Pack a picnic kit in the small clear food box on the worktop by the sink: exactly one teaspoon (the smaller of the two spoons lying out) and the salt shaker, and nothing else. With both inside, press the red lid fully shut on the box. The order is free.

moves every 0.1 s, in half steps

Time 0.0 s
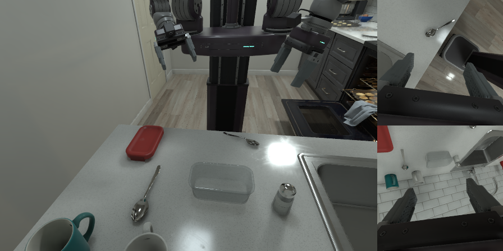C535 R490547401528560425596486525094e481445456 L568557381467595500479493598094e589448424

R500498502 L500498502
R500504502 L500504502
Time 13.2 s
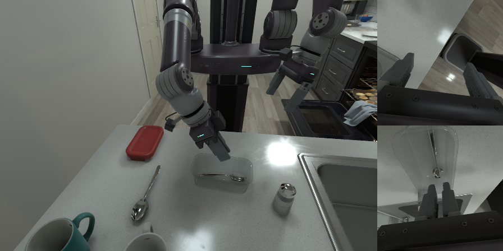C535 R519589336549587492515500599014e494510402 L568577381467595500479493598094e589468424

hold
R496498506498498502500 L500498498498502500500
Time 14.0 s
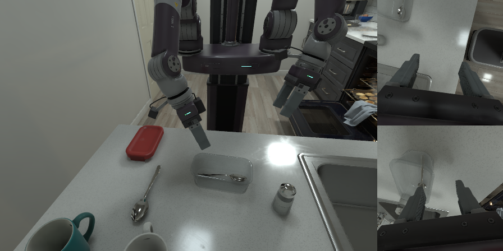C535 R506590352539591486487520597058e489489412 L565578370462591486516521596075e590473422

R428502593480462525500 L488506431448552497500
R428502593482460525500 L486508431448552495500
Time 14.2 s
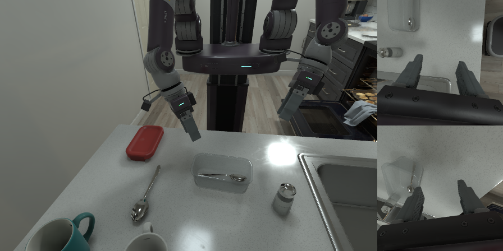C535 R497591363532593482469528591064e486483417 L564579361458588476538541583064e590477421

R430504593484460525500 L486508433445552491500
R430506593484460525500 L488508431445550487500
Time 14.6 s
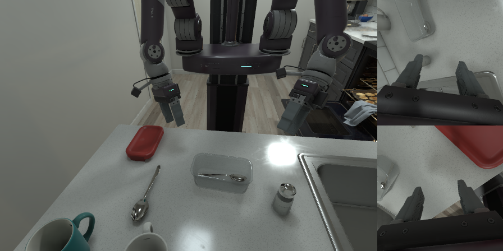C535 R482592381521595477440531574064e480476426 L561581346453579461566561544064e590487418

R428516591484454535500 L488512435443546482500
R430524589486450537500 L488514439443544480500
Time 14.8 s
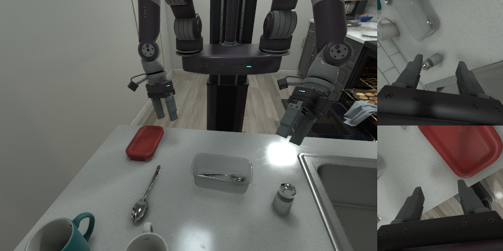C535 R474593390514595473426528561064e477474431 L559583339451574454575563520064e590494418

R439532578489446541500 L488514445442540476500
R450538563491446543500e507524540 L489516449442536474500e496562494
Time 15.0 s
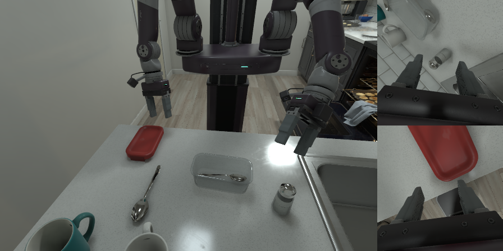C535 R467596398506595470413519545064e476477438 L558585333449568447582557496064e590501417

R465536544492454537500 L489518453442534472500
R470534530496460534500e501524518 L489522455442534470500e497560486
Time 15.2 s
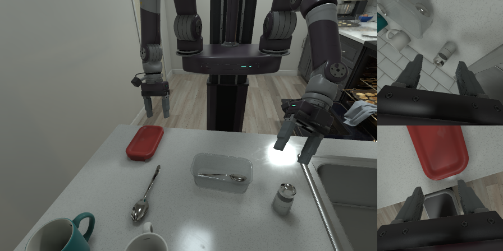C535 R464600402499595468405509530064e476480441 L557587328449562440585546475064e589508416

R481522515497474522500 L489524461442532468500
L492524466442528468500e495556488
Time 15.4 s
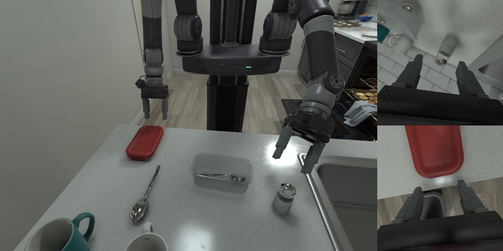C535 R462603404494594466402501520064e476483442 L556589323448555435585529456064e589514415

Re502502500 L494520476450522471500e495542486
Re500500496 L497514484460516476500e497530486
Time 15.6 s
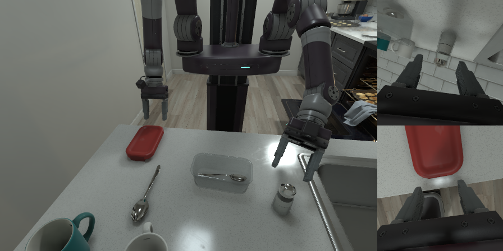C535 R461603404493594466402500519064e476483443 L555591321447550431584515447064e589518413

L497506492475510488500e497520492
L498502498490504495500
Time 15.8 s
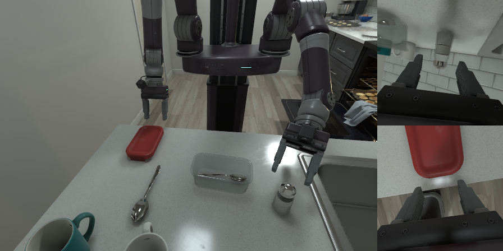C535 R461603404493594466402500519064e476483442 L554593319447544428581501441064e588521412

hold
hold
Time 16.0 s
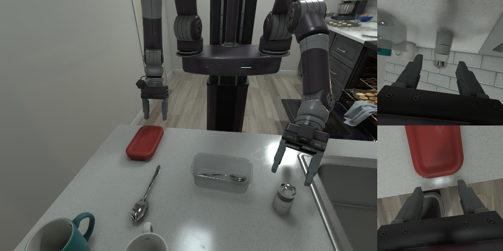C535 R461603404493594466402500519064e476483442 L554593319447544427581500441064e588521412

hold
hold
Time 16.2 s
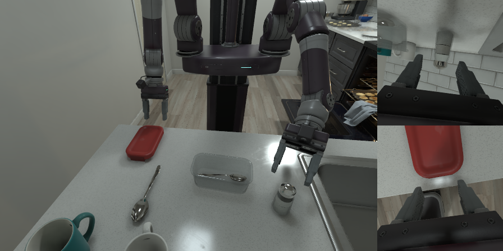C535 R461603404493594466402500519064e476483442 L554593319447544427581500441064e588521412

hold
R502498500 L502496504
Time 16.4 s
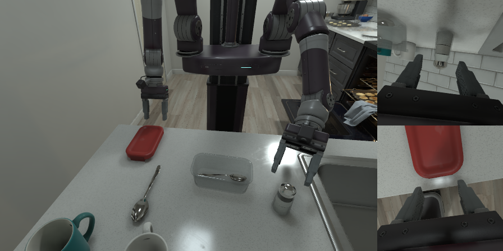C535 R461603404493594466402500519064e476483442 L554593319447544427581500441064e588521412

hold
hold
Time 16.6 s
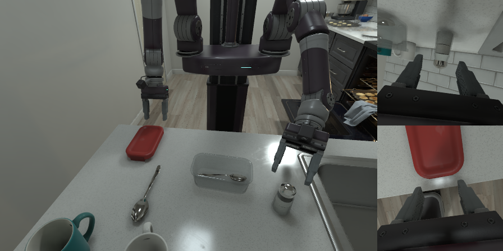C535 R462603403493594466402500519064e476483442 L554593319447544427581500441064e588521412

hold
L489512483500500500496
L478526465500500500494
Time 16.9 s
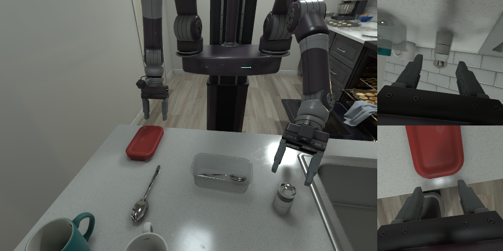C535 R462602404493594466402500519064e476483442 L554594318447544427581500441060e588522411

L476530463
L482522471
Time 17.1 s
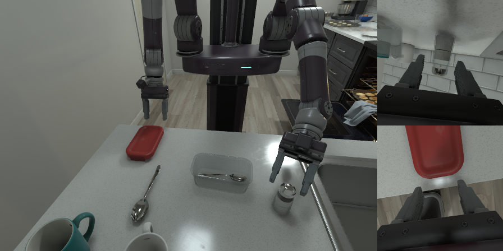C535 R462603403493594466402500519064e476483442 L551596314447544428581500441058e587526408

L487512481
L489506487
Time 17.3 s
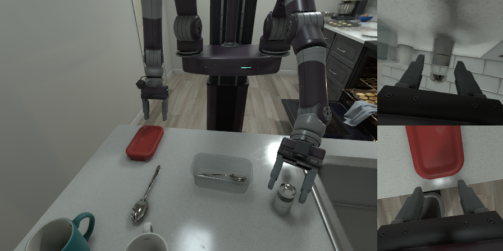C535 R462603403493594466402500519064e476483442 L549599311447544428581500441058e586529406

L494502494
L498500496
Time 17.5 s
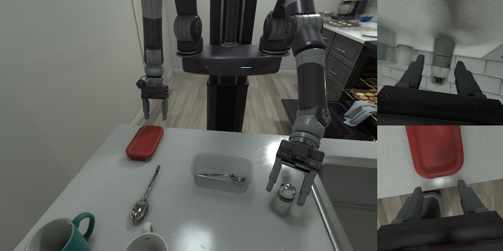C535 R462603403493594466402500519064e476483442 L548600310447544427581500441058e585530405

hold
hold
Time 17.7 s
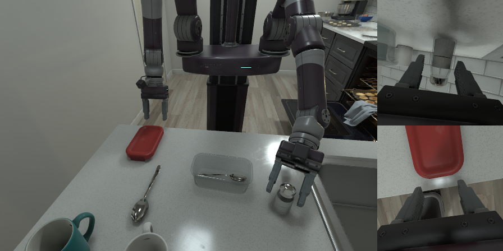C535 R461603403493594466402500519064e476483442 L548600310447544427581500441058e585530405

hold
L500498502500500500464
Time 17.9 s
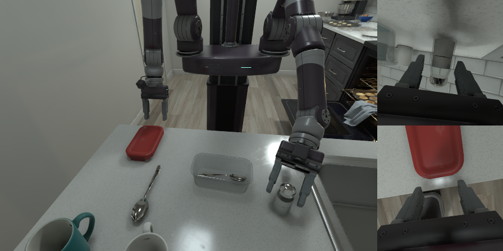C535 R461603403493594466402500519064e476483442 L548600310447544427581500441058e585530405

hold
hold
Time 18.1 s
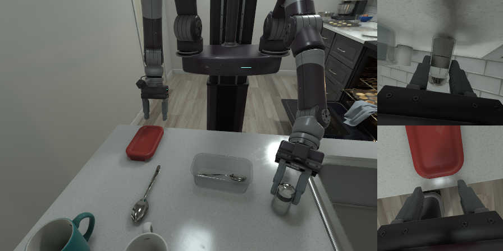C535 R462603403493594466402500519064e476483442 L548600310447544427581500441037e585530405

hold
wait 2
Re500500500 L500466502e500470500
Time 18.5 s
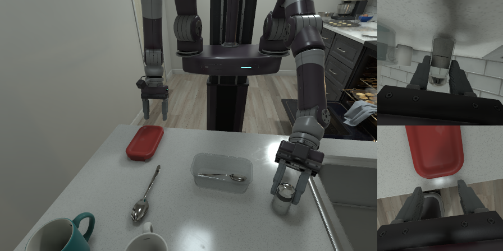C535 R462603403493594466402500519064e476483442 L548600310447544428581500441037e585530405

L498436502504498504500
L494432504523490517500
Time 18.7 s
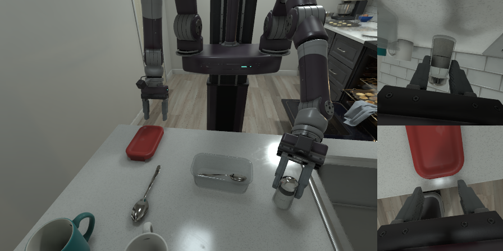C535 R462603403493594466402500519064e476483442 L548592310447545428582503442037e585524405

L489452511542482529500
L481464515554478535500
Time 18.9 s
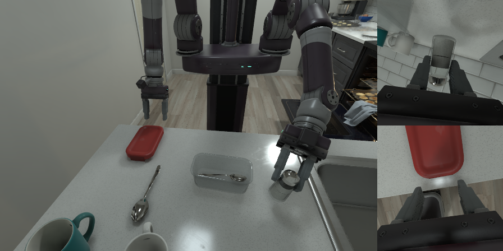C535 R462603404493594466402500519064e476483442 L547588311447551432584522451037e585517404

L475470518556476534500
L467476522558474532500
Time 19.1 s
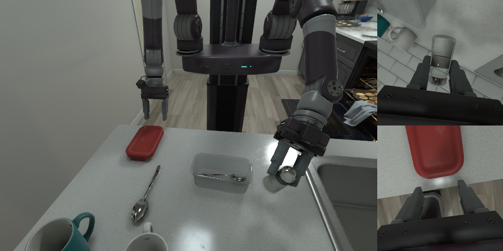C535 R462603403493594466402500519064e476483442 L544586313446557439584541465037e583510402

L462480527558472530500
L458482529558468528500
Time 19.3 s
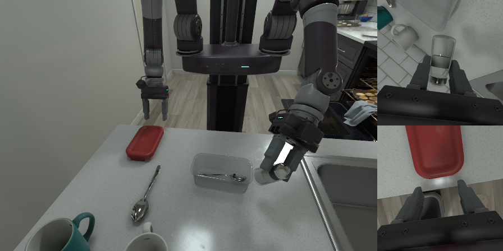C535 R462603403493594466402500519064e476483442 L540584315446564446582555484037e581504399

L454486531558468526500
L452490533558466524500
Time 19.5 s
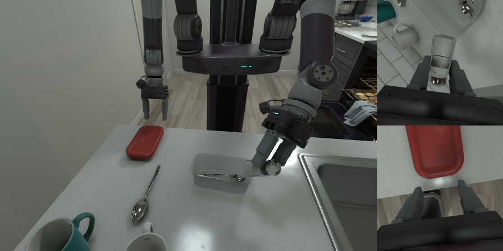C535 R461603403493594466402500519064e476483442 L535583318445569453577564505037e579499398

L450494535557464520500
L450496533555462518500
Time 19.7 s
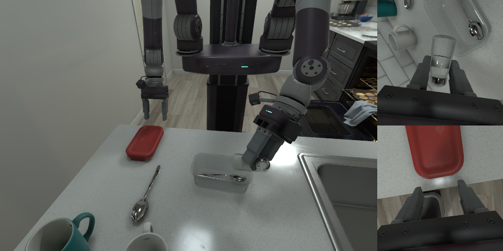C535 R461603403493594466402500519064e476483442 L530583322446575461570565528037e575496396

L452498533555460516500
L454500533557458514500
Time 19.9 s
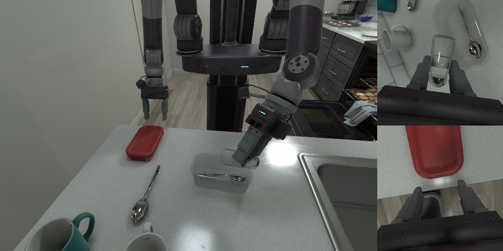C535 R461603403493594466402500519064e476483442 L524583325447579468561561551037e572495396

R502498502 L456502531557458510500
L462506529555456509500
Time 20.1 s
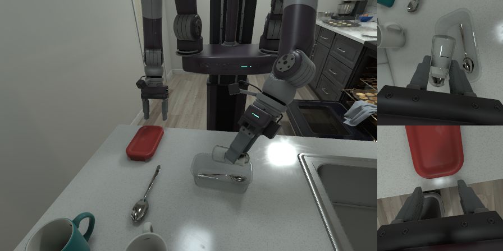C535 R461603403493594466402500519064e476483442 L520584328449583477550550570037e569495395

L467506524555454507500
L475506522554454503500
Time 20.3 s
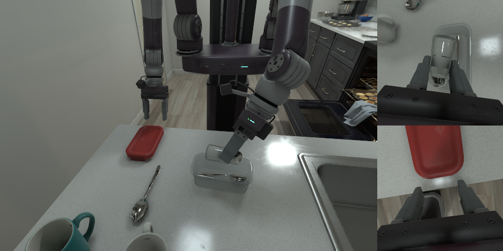C535 R461603403493594466402500519064e477483442 L516584330450585485536536586037e567497394

L481508519550456501500
L489508515542462499500
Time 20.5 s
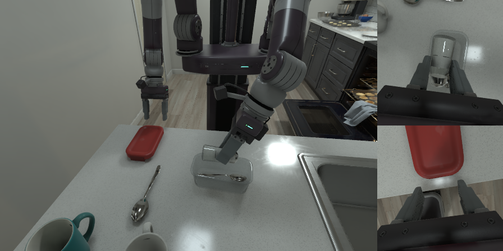C535 R461603403493594466402500519064e477483442 L515585332452587492526523594037e565501393

L495504510532470498500
L498500506518484499500
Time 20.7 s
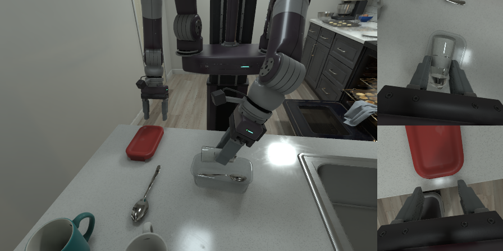C535 R461603403493594466402500519064e477483442 L514586333454589498513509599037e564504392

hold
L502498502
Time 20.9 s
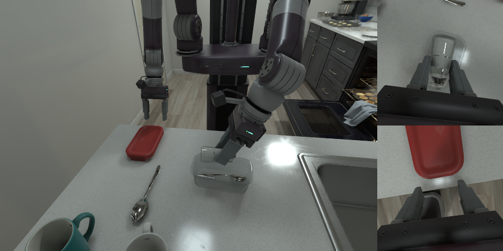C535 R461603403493594466402500519064e476483442 L514586333453588499513508599037e564504391

hold
L502502502
L498522504502500500500
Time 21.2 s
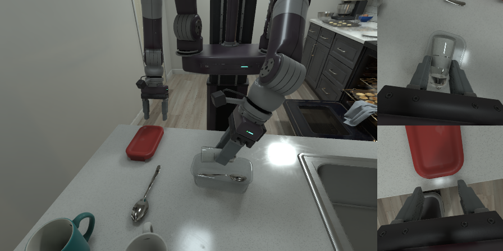C535 R461603403493594466402500519064e476483442 L514587333453588499513508599037e564505391

L496544506506500500500
L498560506506500500500
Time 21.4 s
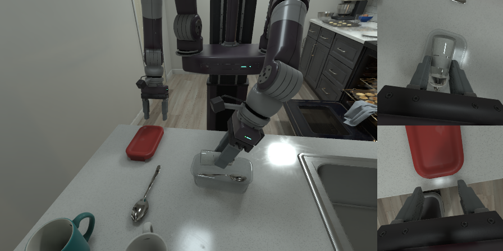C535 R462603403493594466402500519064e476483442 L514591333454589501513506599037e563509390

L502562504504500500500
L502552502
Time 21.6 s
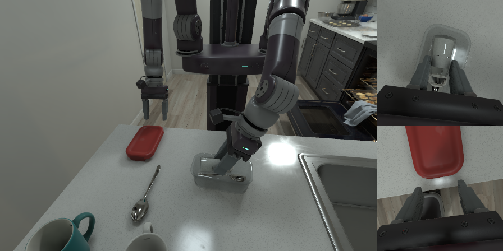C535 R461603403493594466402500519064e476483442 L513598333454589503513504599037e563514389

L502538502
L502526502500500500500
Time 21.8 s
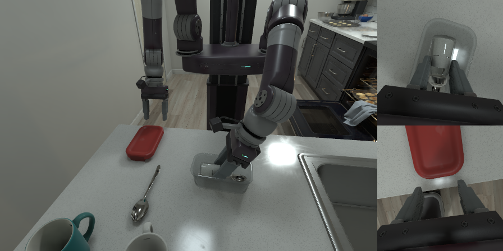C535 R461603403493594466402500519064e476483442 L513603333454589503513504599037e563518388

L502520504
L502512502
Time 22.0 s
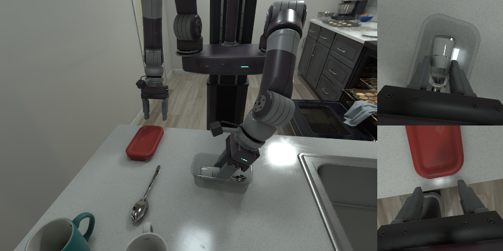C535 R461603403493594466402500519064e477483442 L513605333454589503513504599037e563520388

L502508502500500500510
L502504502
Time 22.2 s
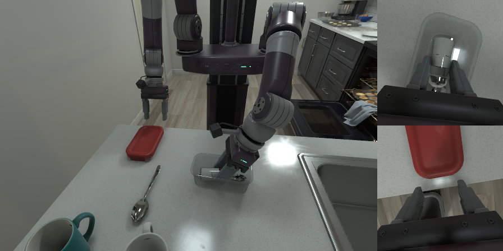C535 R461603403493594466402500519064e476483442 L513606333454589503513504599045e562520387

hold
L502502504500500500494
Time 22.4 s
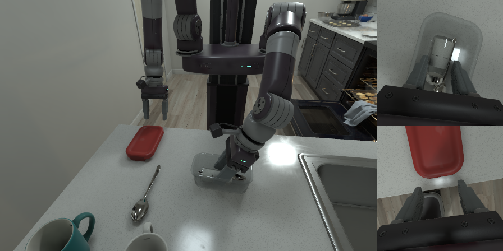C535 R461603403493594466402500519064e476483442 L513606333454589503513504599044e562521387

hold
hold
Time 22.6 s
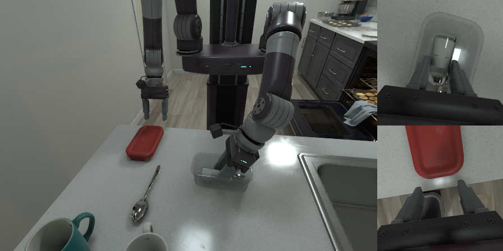C535 R461603403493594466402500519064e476483442 L514606333454589503513504599038e562520388

hold
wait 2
L500478502
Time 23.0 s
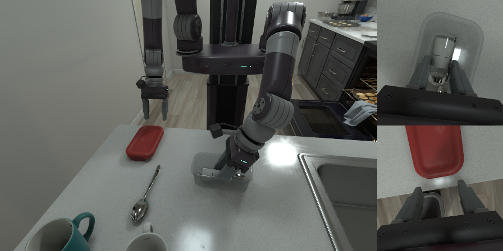C535 R461603403493594466402500519064e476483442 L514606333454589503513504599039e562520388

L498454502
L502424500496500500500
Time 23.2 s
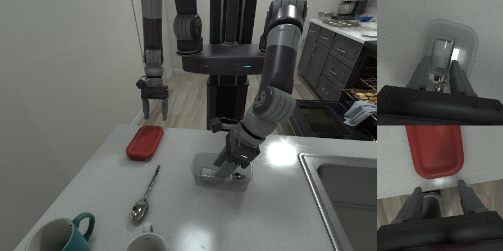C535 R461603403493594466402500519064e476483442 L513600333454589503513504599038e563517388

L508412499496496502500
L518420497496484500500
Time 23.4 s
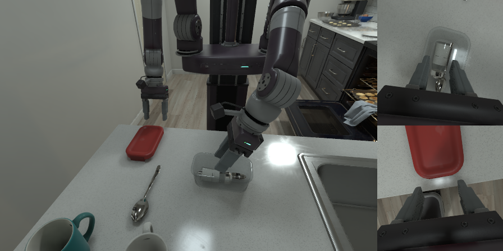C535 R461603403493594466402500519064e476483442 L514593333454589501512506599038e563510390

L528442492498472500500
L539456485500466500500
